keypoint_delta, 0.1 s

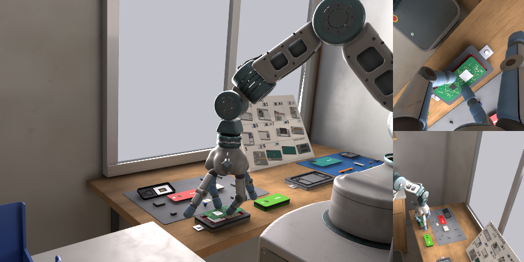R 91 364 819, 0 100 0, -62 0 79, 22, tips 0 -20 157, 115 0 146, 0 21 157, -109 0 150. Camera 1162, 1 21 98, 100 -5 0

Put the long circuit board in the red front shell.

R500504500491500512509500488t500503499i500500500m500495498r500500500
